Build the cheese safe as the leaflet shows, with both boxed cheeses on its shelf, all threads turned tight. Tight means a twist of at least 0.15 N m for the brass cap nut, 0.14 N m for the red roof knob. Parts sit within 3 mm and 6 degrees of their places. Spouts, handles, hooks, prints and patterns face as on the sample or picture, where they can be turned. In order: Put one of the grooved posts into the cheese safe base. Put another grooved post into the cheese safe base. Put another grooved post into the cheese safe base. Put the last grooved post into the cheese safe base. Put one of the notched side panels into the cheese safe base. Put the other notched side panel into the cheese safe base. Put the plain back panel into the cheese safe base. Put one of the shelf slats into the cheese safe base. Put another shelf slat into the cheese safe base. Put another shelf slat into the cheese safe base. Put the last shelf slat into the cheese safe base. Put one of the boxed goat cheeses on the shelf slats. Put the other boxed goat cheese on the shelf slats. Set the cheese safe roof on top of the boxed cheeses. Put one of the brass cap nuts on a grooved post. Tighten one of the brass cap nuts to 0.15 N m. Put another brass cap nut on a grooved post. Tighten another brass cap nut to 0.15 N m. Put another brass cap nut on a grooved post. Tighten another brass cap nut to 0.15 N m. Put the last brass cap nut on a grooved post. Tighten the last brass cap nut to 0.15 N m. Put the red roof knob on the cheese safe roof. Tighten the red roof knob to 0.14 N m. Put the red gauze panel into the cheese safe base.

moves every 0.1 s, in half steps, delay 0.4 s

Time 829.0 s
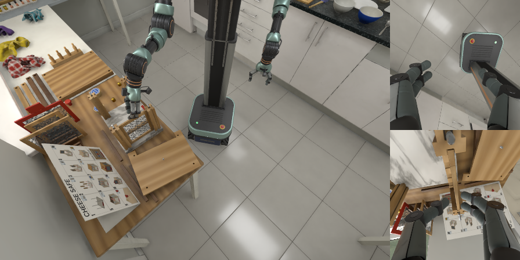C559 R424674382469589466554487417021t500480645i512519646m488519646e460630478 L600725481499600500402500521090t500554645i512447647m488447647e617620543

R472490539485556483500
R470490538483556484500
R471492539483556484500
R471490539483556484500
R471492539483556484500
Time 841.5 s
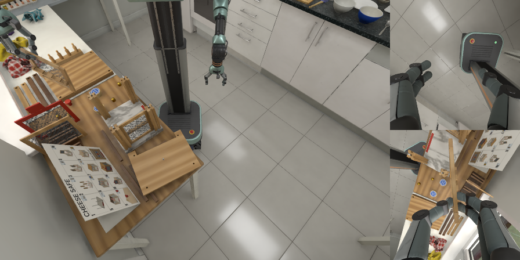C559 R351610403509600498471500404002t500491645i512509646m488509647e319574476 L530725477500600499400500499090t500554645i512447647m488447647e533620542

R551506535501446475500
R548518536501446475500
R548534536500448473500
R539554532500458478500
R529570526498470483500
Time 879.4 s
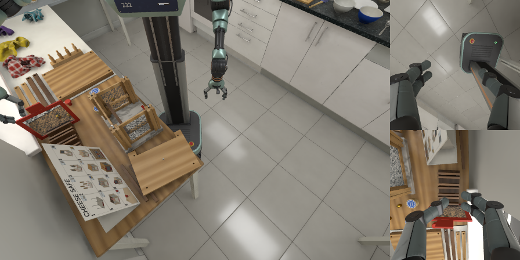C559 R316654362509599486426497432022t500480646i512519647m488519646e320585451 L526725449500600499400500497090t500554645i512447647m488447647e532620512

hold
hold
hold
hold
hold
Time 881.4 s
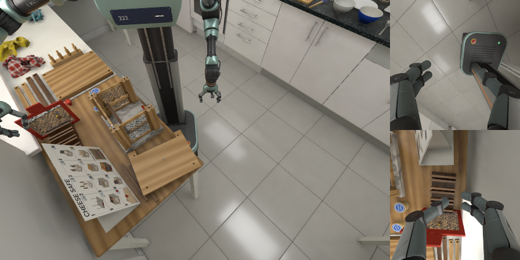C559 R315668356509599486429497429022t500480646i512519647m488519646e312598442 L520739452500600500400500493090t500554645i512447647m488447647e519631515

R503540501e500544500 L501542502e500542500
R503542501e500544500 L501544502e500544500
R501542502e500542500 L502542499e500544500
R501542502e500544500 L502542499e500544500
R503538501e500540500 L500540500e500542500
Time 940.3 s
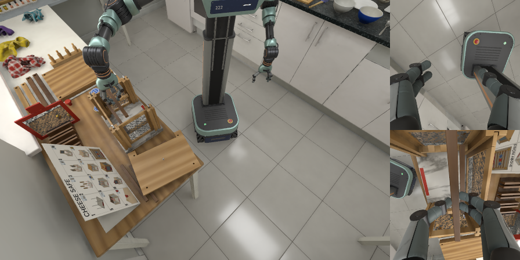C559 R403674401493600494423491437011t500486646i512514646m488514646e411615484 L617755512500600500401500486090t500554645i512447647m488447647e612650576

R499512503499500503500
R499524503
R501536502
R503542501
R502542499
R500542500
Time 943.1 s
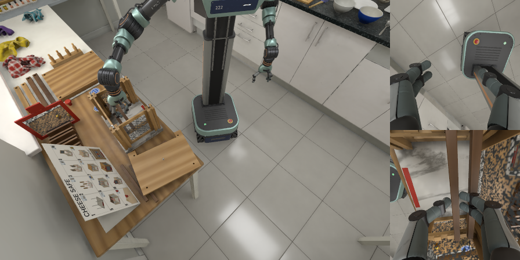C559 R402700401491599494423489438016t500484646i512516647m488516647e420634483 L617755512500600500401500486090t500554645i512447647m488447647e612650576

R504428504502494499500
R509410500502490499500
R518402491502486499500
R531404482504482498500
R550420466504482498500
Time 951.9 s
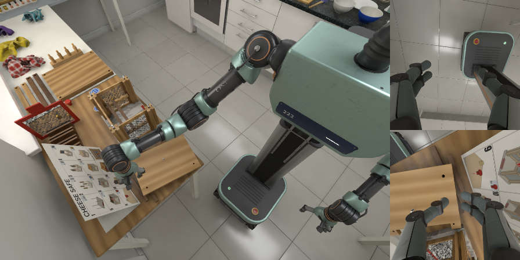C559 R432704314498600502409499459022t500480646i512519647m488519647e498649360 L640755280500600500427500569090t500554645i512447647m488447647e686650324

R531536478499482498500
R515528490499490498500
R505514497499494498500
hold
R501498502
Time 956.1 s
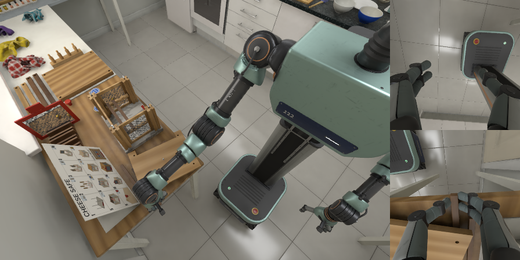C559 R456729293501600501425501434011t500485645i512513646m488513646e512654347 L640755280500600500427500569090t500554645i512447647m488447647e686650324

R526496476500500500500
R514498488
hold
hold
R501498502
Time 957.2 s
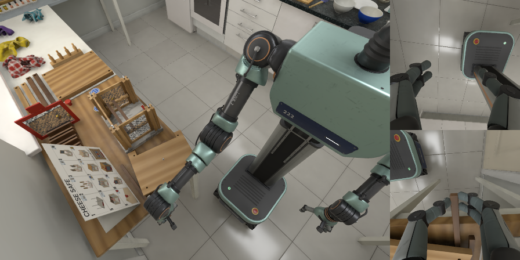C559 R467729282501600501425501434011t500485645i512513646m488513646e518654339 L640755280500600500427500569090t500554645i512447647m488447647e686650324

Rt500498500i500504500m500503500
Rm500503500
Rt500499500
hold
Ri500501500
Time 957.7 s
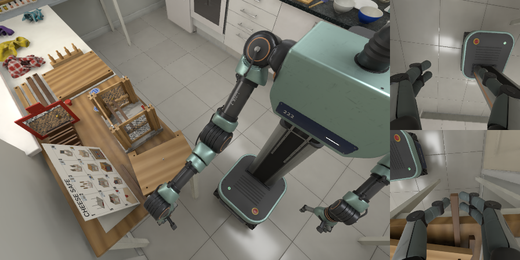C559 R467729282501600501425501434018t500481645i512516647m488516647e518654339 L640755280500600500427500569090t500554645i512447647m488447647e686650324

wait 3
R494492510
R483488520500498500500
R474492529
R469496536
R468498539
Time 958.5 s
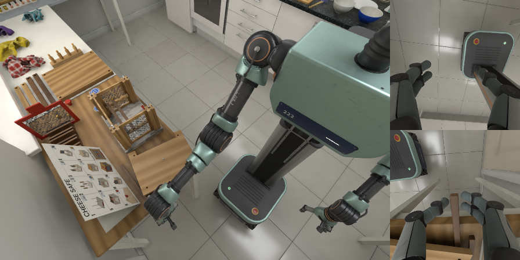C559 R467729282501600501425501434023t500480645i512519647m488519647e518654339 L640755280500600500427500569090t500554645i512447647m488447647e686650324

R465498538
R465498538
R467498537
R479500529
R486502521
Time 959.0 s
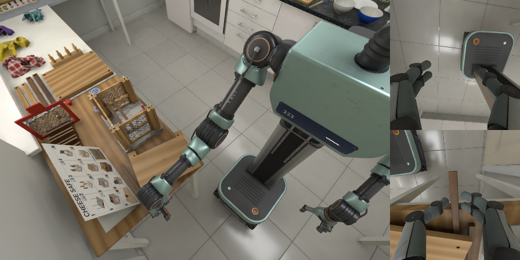C559 R459727290501600501426501433023t500480645i512519647m488519647e515655344 L640755280500600500427500569090t500554645i512447647m488447647e686650324

R489502514
R490502512
hold
R499498503
R501498502500500500500
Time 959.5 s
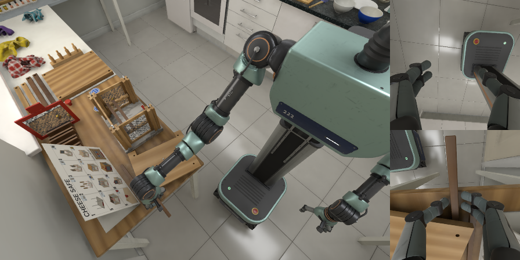C559 R452728298501600501426501433023t500480645i512519647m488519647e510655349 L640755280500600500427500569090t500554645i512447647m488447647e686650324

hold
Rt500504500i500496500m500496500
Rt500505500i500495500m500495500
Ri500495500m500495500
Rt500505500i500495500m500495500
Rt500505500i500495500m500495500
R501500502t500501500i500499500m500499500
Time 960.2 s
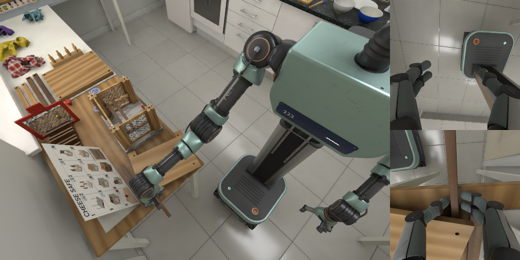C559 R451728299501600501426502433021t500480645i512519647m488518647e509654349 L640755280500600500427500569090t500554645i512447647m488447647e686650324

R501502502t500504498i500497498m500497498
Rt500507496i500495497m500495497
Rt500509496i500493497m500493497
R503502501
Ri500494498
hold
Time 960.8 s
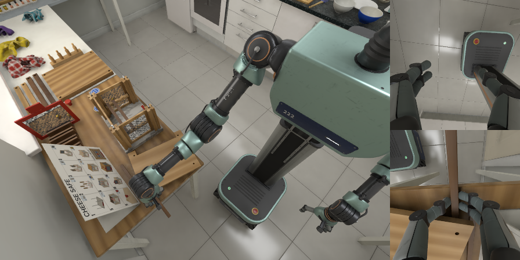C559 R451728299501600501426501433013t500485646i512514647m488514647e509654349 L640755280500600500427500569090t500554645i512447647m488447647e686650324

hold
R503504501
hold
hold
R504502503
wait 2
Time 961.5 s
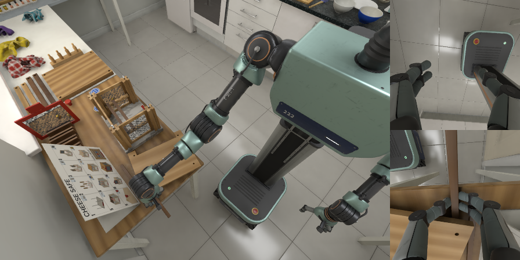C559 R451729299501600501426501433011t500485645i512513646m488513646e509654349 L640755280500600500427500569090t500554645i512447647m488447647e686650324

hold
R507500496
R512498489
R522498478
R531498469
R536498464
R537498463
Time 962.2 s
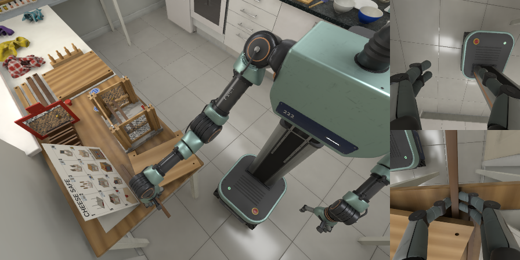C559 R451729299501600501426501433011t500485645i512513646m488513646e509654349 L640755280500600500427500569090t500554645i512447647m488447647e686650324

R537498463
R536498464
R535498462
R534496465
R530488471
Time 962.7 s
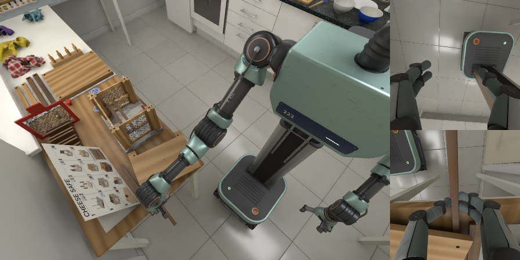C559 R459729290501600501426502433011t500485645i512514646m488513646e514655344 L640755280500600500427500569090t500554645i512447647m488447647e686650324

R524478477
R512462489
R504450498
R501454502
R501460502
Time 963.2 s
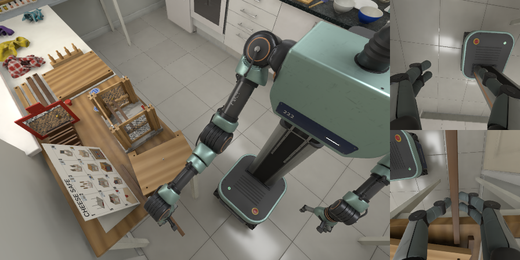C559 R468728280501600501426502433011t500485645i512514646m488513646e519654338 L640755280500600500427500569090t500554645i512447647m488447647e686650324

R501478502
R501492502
hold
hold
R485488510500502500500
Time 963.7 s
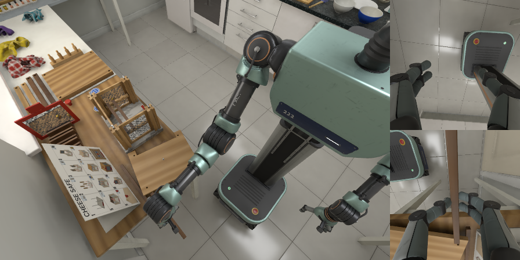C559 R470717278501600501426501433011t500485645i512514646m488513646e521655338 L640755280500600500427500569090t500554645i512447647m488447647e686650324

R467478519498504501500
R446464530494506501500
R430452540492508502500
R424442545493508504500
R423436548493508504500
R428430548491506505500
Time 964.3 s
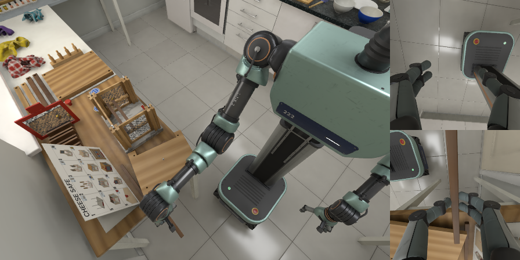C559 R466714280501600501425501434011t500485645i512514646m488513646e519654339 L640755280500600500427500569090t500554645i512447647m488447647e686650324

R431428550491504505500
R437426552491504505500
R441422552492504506500
R445418555492502506500
R450418557492500506500
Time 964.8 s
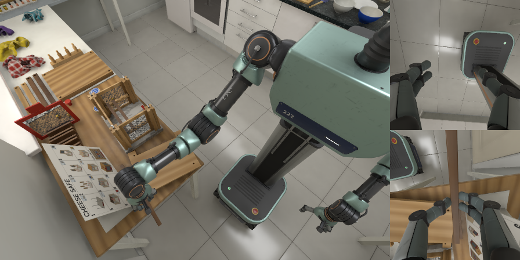C559 R446698292497600493421494440011t500485645i512514646m488513646e506651348 L640755280500600500427500569090t500554645i512447647m488447647e686650324

R456420560494500505500
R458420564495498507500
R464420570496498506500
R469424576498496505500
R473430581498494505500
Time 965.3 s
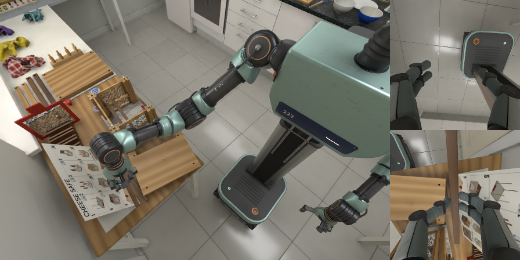C559 R430677306492599485420485442011t500485645i512514646m488513646e494645361 L640755280500600500427500569090t500554645i512447647m488447647e686650324

R477434588499494503500
R482444594503494501500
R488454596504494500500
R491466603506492499500
R493478606507494496500
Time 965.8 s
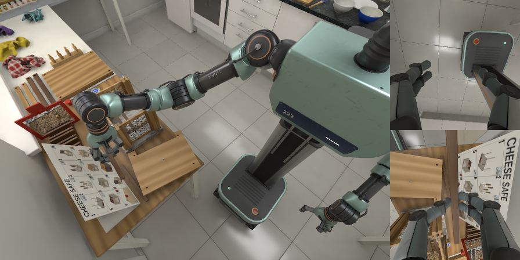C559 R420657325487597482423478440011t500486645i512514646m488513646e484636378 L640755280500600500427500569090t500554645i512447647m488447647e686650324

R493492606508496494500
R492506609507498492500
R493518606506500490500
R491524603507502492500
R489526602508504494500
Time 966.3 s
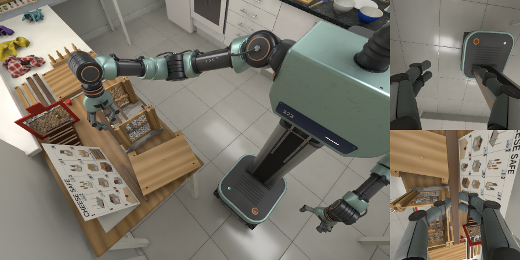C559 R416646353489598485426482435011t500486645i512514646m488513646e482624402 L640755280500600500427500569090t500554645i512447647m488447647e686650324

R488528600508504494500
R486536597508504498500
R486548588507504501500
R490564568505504502500
R494576546505504502500
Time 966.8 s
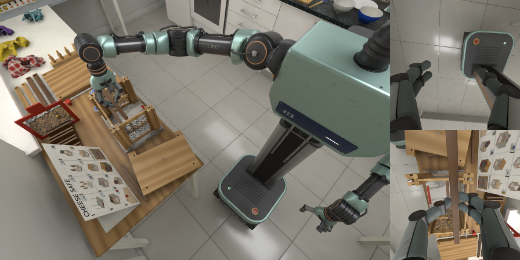C559 R413652382497600492425492434011t500486645i512514646m488513646e486611420 L640755280500600500427500569090t500554645i512447647m488447647e686650324

R500564522
R504542507
R504520500
hold
hold
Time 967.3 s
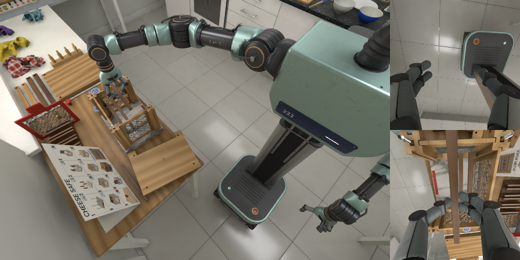C559 R410668404497600497423496437011t500486645i512514646m488513646e488607426 L640755280500600500427500569090t500554645i512447647m488447647e686650324

hold
hold
hold
hold
R504496498
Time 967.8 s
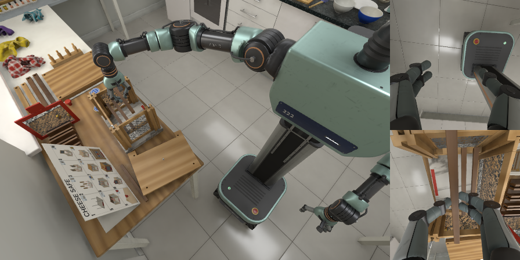C559 R410674405497600498422496437011t500486645i512514646m488513646e489610425 L640755280500600500427500569090t500554645i512447647m488447647e686650324

hold
R504498498
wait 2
R504508498498498501500
R504520498499498503500
R504532498
R502538499
R502544499
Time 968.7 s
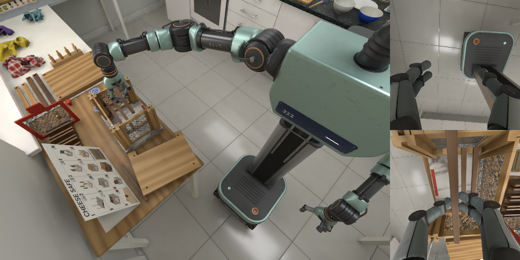C559 R410674404497600498422496437011t500486645i512514646m488513646e489610426 L640755280500600500427500569090t500554645i512447647m488447647e686650324

R502542499
R502542499
R502542499
R504544500
R502540499
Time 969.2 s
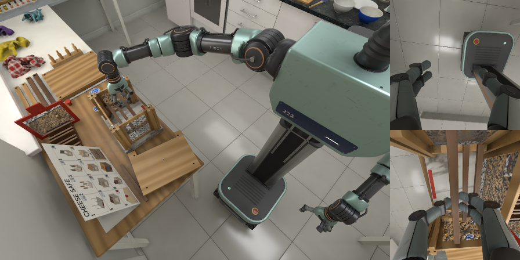C559 R411683404496600497423495436011t500486645i512514646m488513646e490616424 L640755280500600500427500569090t500554645i512447647m488447647e686650324

R502530499
R502520499
R503512501
R503508501
R502508499
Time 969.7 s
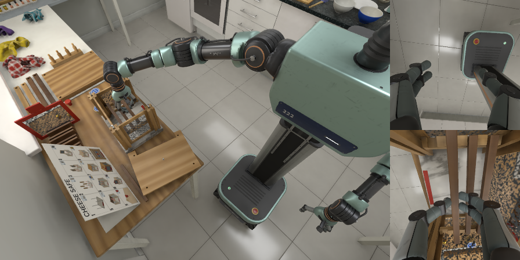C559 R411696404496600497423495436011t500486645i512514646m488513646e490624419 L640755280500600500427500569090t500554645i512447647m488447647e686650324

R502508499
hold
hold
Rt500506498i500496499m500496499
R502496499t500502500i500499500m500498500
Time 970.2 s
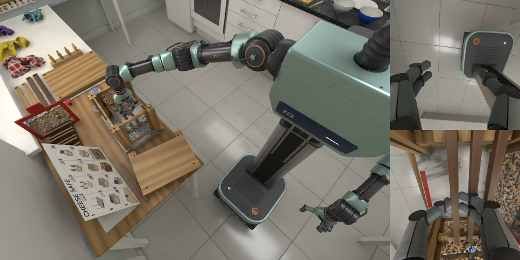C559 R411700404496600497423495436011t500486645i512514646m488513646e490627417 L640755280500600500427500569090t500554645i512447647m488447647e686650324

Rt500499500i500501500m500501500
Rt500498500i500502500m500502500
Rt500498500
hold
R502494499t500498500i500503500m500503500
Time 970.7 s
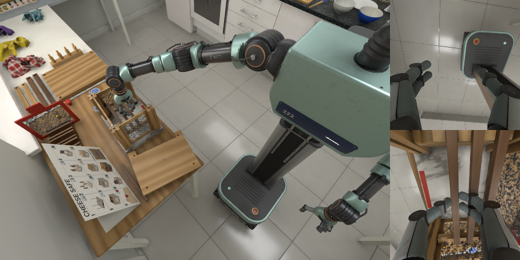C559 R411701404496600497423495436012t500485645i512514647m488514647e490627417 L640755280500600500427500569090t500554645i512447647m488447647e686650324

R503482501
R504468500500502500500
R504450494499512498500t500499500m500502500
R504438489499526498500t500499500i500501500
R500430478501540497500t500499500
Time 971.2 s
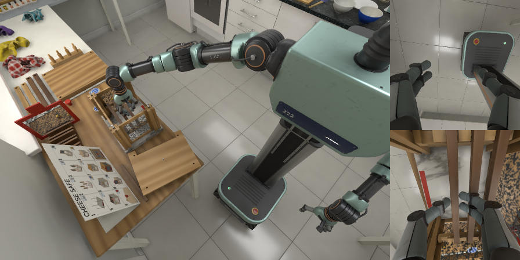C559 R411701404496600497423495436016t500483645i512516646m488516647e490627417 L640755280500600500427500569090t500554645i512447647m488447647e686650324

R497432468500548496500t500499500
R494430461499552494500
R494434456502552495500
R495442460502548495500
R498452465501542497500
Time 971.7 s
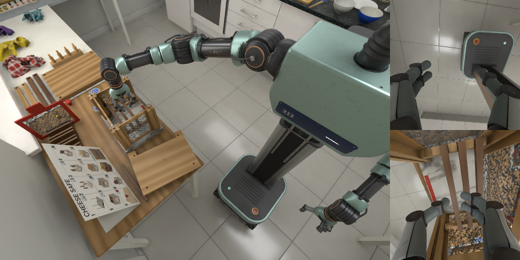C559 R411687402497600498413496451021t500481645i512518646m488519647e490621421 L640755280500600500427500569090t500554645i512447647m488447647e686650324

R498462474501530497500
R500474482501520497500
R501488493
hold
R503496501501500502500
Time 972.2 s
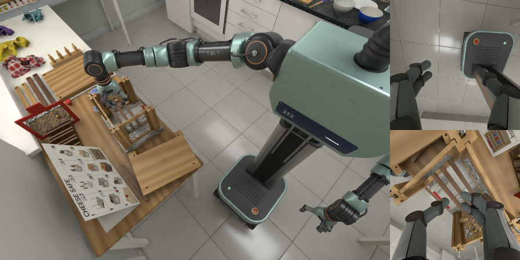C559 R408671392501600499400501495022t500480645i512519647m488519647e485621413 L640755280500600500427500569090t500554645i512447647m488447647e686650324

hold
hold
B500499501
B496495507
B489486520
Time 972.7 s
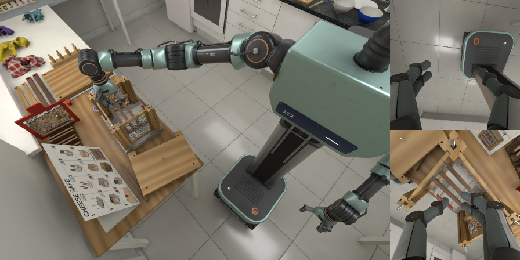C559 R408668389502600500400502504022t500480645i512519647m488519647e483621410 L640755280500600500427500569090t500554645i512447647m488447647e686650324

B482476534
B475466547
B470459557
B466453564
B464449570
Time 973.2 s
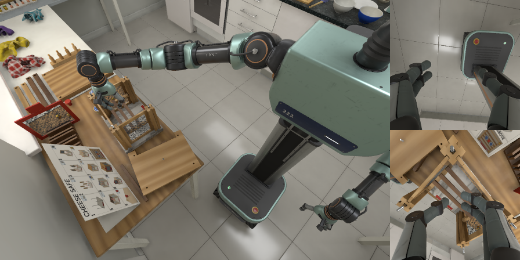C559 R407668386501600500400501501022t500480645i512519647m488519647e481621410 L641755283500600500426500567090t500554645i512447647m488447647e687650329

B465449570
B466450568
B467452566
B471459558
B475465549
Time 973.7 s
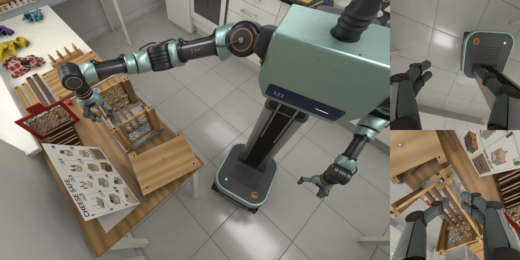C559 R397668370501600500402501479022t500480645i512519647m488519647e464621408 L648755321500600500413500549090t500554645i512447647m488447647e682650375

B480474537
B488485523
B494493512
B494493512
B485484525
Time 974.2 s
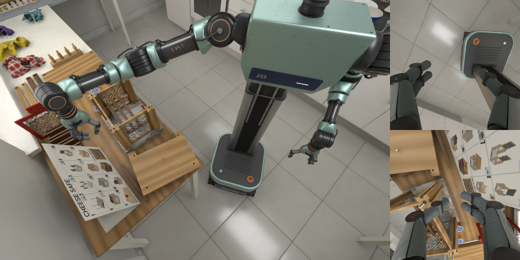C559 R390668350501600500410501457022t500480645i512519647m488519647e447621402 L646755360500600500404500527090t500554645i512447647m488447647e667650421

B474471543
B466462555
B464459559
B467462555
B474471544
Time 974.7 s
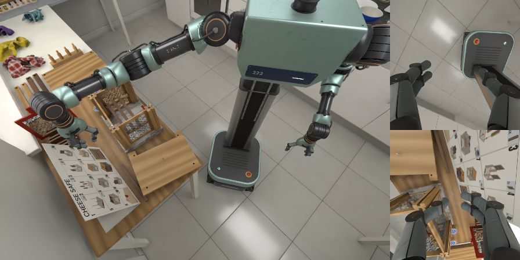C559 R391668340501600501413501450022t500480645i512519647m488519647e442621399 L645755371500600501402500520090t500554645i512447647m488447647e660650434

B484482528
R513496487
hold
hold
hold
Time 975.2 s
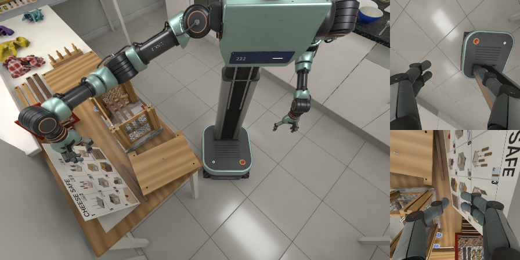C559 R390668328502600500425501434022t500480645i512519647m488519647e431621392 L633754408501600499400501500090t500554645i512447647m488447647e637650471

hold
hold
hold
hold
hold
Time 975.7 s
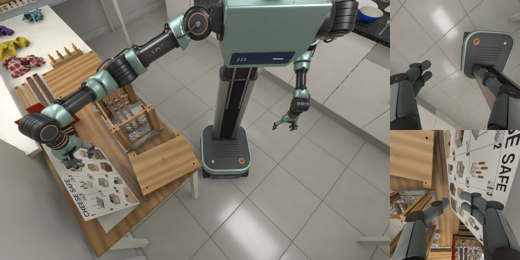C559 R392668323501600501426501432022t500480645i512519647m488519647e431621391 L634755408500600500400500498090t500554645i512447647m488447647e636650473

R511514504 L503500501
R516536505
R526562507
R536578509
R543590510500502500500
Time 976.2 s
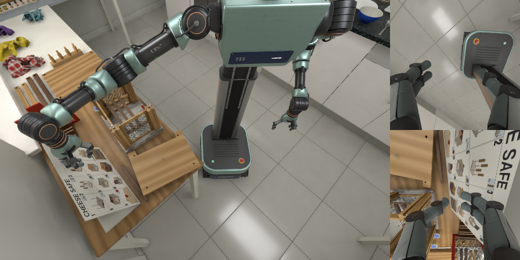C559 R391668324501600501426501432022t500480645i512519647m488519647e431621391 L633755409500600500400500498090t500554645i512447647m488447647e635650473

R547596508
R546596506
R547598508
R540590509
R536582509
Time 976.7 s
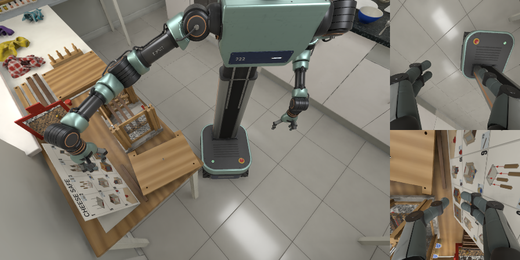C559 R399687325501600501426501433022t500480645i512519647m488519647e432628397 L633755409500600500400500498090t500554645i512447647m488447647e635650473

R530562505
R521540503
R510518502
hold
R501496502
